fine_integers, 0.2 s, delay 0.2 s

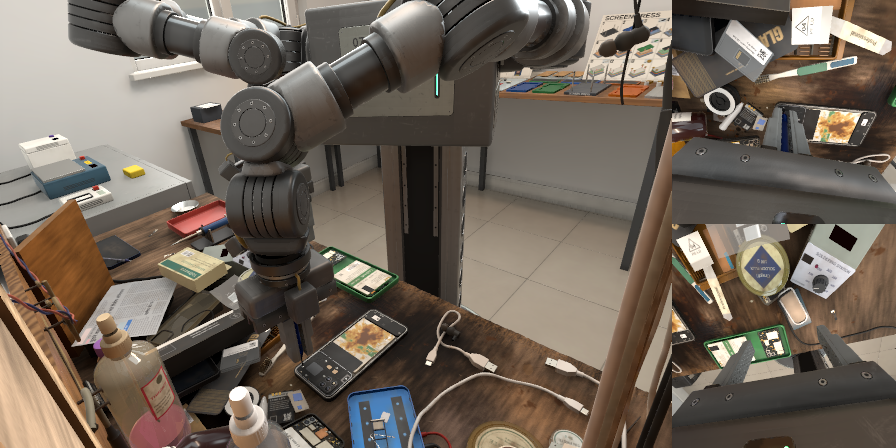R 370 -140 92, 0 0 -100, -41 -91 0, 88. L 588 -19 43, 0 0 -100, -85 52 -1, 8. Base. Camera 912 215 425, -80 -39 -47, -38 92 -11
37011,-13979,9217,-30715,6537,-4,8815,58804,-1898,4256,-15396,27370,-82,831,0,0,0

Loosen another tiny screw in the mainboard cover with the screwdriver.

37055,-13980,9194,-30717,6537,4,8815,58820,-1903,4039,-22468,21952,-86,20,-1,0,-2
